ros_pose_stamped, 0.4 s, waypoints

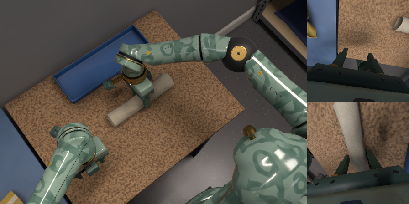R 555 1 30, -26 -2 -97, 97 1 -26, 52. L 442 257 133, -8 0 -100, 2 -100 0, 61. Base. Camera 232 274 1138, 24 -25 -94, -59 -81 6
right_pose: {position: {x: 0.5548, y: 0.0013, z: 0.0300}, orientation: {x: -0.696, y: -0.705, z: 0.099, w: 0.087}}
right_gripper: {position: 0.0520}
left_pose: {position: {x: 0.4418, y: 0.2568, z: 0.1333}, orientation: {x: 0.999, y: 0.011, z: -0.040, w: 0.002}}
left_gripper: {position: 0.0605}
base: {forward: 0.0000, left: 0.0000, turn_left: 0.000}

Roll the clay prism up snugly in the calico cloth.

right_pose: {position: {x: 0.5477, y: 0.0024, z: 0.0304}, orientation: {x: -0.693, y: -0.707, z: -0.096, w: -0.101}}
left_pose: {position: {x: 0.4415, y: 0.2569, z: 0.1333}, orientation: {x: 0.999, y: 0.011, z: -0.040, w: 0.001}}
base: {forward: 0.0001, left: 0.0002, turn_left: 0.000}
